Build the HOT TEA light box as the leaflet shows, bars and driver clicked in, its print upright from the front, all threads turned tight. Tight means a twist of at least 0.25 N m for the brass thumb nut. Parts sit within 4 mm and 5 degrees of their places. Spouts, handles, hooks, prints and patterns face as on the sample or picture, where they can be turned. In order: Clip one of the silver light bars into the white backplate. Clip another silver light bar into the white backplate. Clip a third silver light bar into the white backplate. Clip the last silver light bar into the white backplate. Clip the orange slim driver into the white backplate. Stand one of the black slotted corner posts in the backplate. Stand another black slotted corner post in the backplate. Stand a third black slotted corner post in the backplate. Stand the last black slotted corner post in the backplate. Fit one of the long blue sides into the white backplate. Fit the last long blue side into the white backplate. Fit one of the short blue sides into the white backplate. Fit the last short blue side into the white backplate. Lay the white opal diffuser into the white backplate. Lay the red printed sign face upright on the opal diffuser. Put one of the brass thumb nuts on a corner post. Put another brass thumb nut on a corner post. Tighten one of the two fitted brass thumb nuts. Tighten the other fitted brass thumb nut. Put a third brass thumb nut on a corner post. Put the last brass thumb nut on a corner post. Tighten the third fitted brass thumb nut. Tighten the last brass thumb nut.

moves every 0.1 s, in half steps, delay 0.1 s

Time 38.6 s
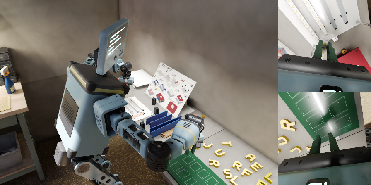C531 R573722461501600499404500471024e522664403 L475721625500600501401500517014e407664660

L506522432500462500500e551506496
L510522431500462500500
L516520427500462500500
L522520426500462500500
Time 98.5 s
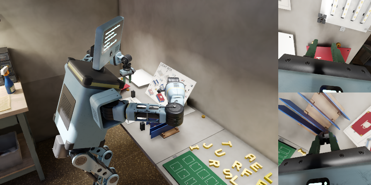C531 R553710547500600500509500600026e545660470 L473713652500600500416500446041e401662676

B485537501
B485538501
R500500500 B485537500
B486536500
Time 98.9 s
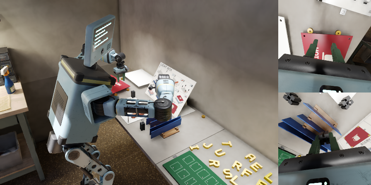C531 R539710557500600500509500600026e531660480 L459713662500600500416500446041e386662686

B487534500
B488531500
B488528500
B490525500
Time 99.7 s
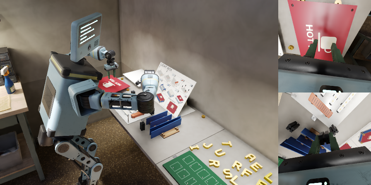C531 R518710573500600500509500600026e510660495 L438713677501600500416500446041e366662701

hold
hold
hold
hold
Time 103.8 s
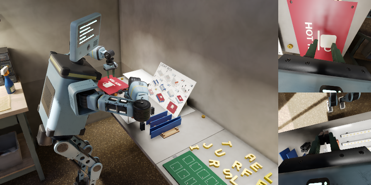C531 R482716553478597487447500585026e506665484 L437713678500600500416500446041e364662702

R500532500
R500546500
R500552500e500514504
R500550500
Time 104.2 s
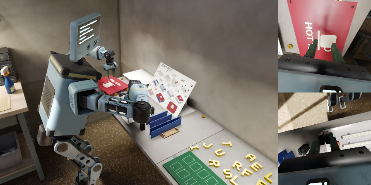C531 R482723553478597486447500585026e505668484 L437713678500600500416500446041e364662702

R500542500
R500532500
R500522500
R500512500500500500515
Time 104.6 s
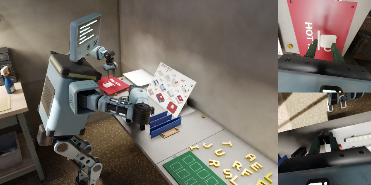C531 R482732553478597486447500585026e505671484 L437713678500600500416500446041e364662702

hold
hold
hold
hold
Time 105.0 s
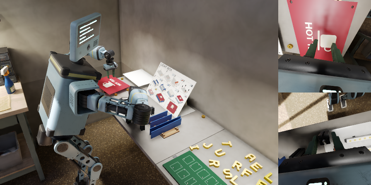C531 R482734553478597486447500585041e505672484 L437713678500600500416500446041e364662702

hold
R500492500
R500480498
R504462496
R511448493500502498500
R524440485503504492500
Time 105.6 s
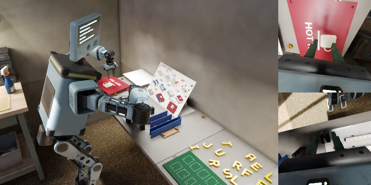C531 R482729553478597487447500585041e505670484 L437713678500600500416500446041e364662702

R539442474505506489500
R556456464508508487500
R571474456510510483500
R576496452510512481500
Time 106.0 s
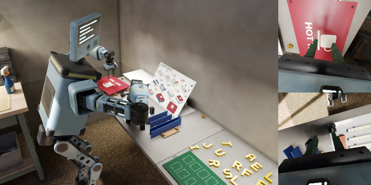C531 R490718548485598491451500587041e502665475 L437713678500600500416500446041e364662702

R571512456508512481503
R556522464508508485500
R541526476505506491500
R524524487503504494500
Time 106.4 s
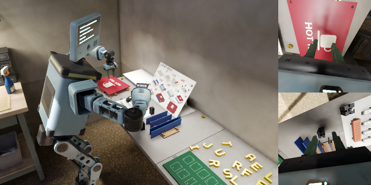C531 R505719538497600499458500591044e494665463 L437713678500600500416500446041e364662702

R509518495
hold
R500502500
hold
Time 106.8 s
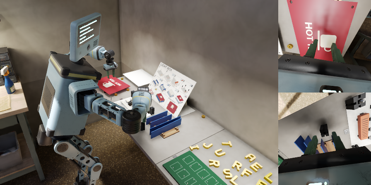C531 R508723536499600500459500591044e493666461 L437713678500600500416500446041e364662702

hold
R500506500
R500514500
R500528500e500500500
R500538500
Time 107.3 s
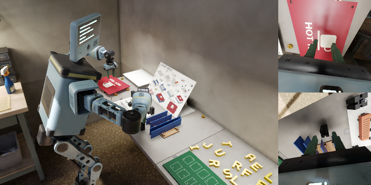C531 R508725536499600500459500591044e493666461 L437713678500600500416500446041e364662702

R500542500
R500542500
R500530500
R500518500
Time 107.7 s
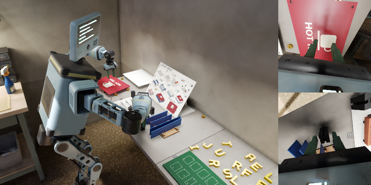C531 R508734536499600500459500591044e493668461 L437713678500600500416500446041e364661702

R500510500
hold
R500500500
R500498500500500500460
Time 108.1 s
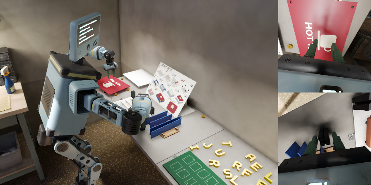C531 R508736536499600500459500591044e493669461 L437713678500600500416500446041e364661702

R500498500500500500460
R500500500500500500464
hold
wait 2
R500490500
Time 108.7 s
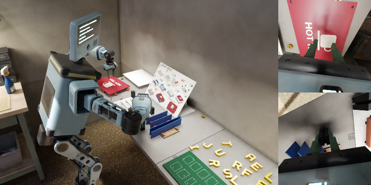C531 R508735536499600500459500591026e493669461 L437713678500600500416500446041e364661702

R498480502
R490464513
R479454524500498500500
R467446541
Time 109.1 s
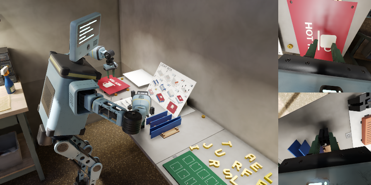C531 R506730538499600500459500591026e493668462 L437713678500600500416500446041e364661702

R456446553500498500500e531484546
R446450564500496500500e538482559
R442454570500496500500e540484571
R439460574500496500500e541486585
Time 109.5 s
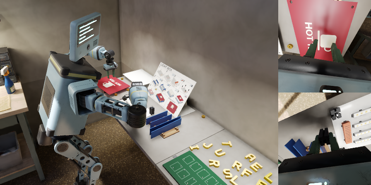C531 R496719550500600500457500590026e499665471 L437713678500600500416500446041e364661702

R439464574500496500500e538484593
R437466575500496500500e533482598
R437470577500496500500e526480608
R437474577502496502500
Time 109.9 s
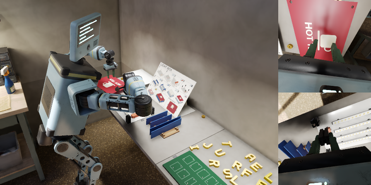C531 R483711566500600499454501589026e508661490 L437713678500600500416500446041e364662702

R435480577502496502500
R435484579500496500500
R434486581500496500500
R435492579502496500500
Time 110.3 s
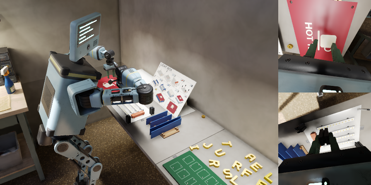C531 R469707583500600499452501588026e510658515 L437713678500600500416500446041e364661702

R435496577502496500500e478488606
R435500579500496500500e472490606
R437504577500496502500e467496597
R440512572502496502500e464504586
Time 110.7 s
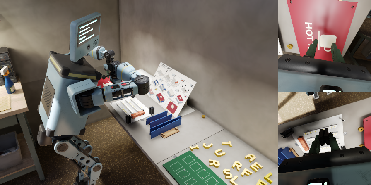C531 R455706600500600499449501586026e506656539 L437713678500600500416500446041e364662702

R447518562502496500500e466508573
R461524546e469510557
R476524532500498500500
R488520515
